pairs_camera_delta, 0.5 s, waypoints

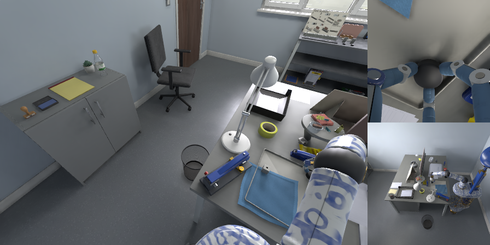R 643 260 779, 0 71 71, 49 -62 62, 36, tips 0 -26 146, 22 12 145, -23 14 146. Base. Head 31 46. Camera 764, 0 -70 -72

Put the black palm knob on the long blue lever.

position x=+0 y=-2 z=-2 grip=-19 thumb thumb_x=+0 thumb_y=+39 thumb_z=-26 index index_x=-45 index_y=-25 index_z=-43 middle middle_x=+46 middle_y=-27 middle_z=-44 | base forward=+0 left=+0 turn_left=+0.0
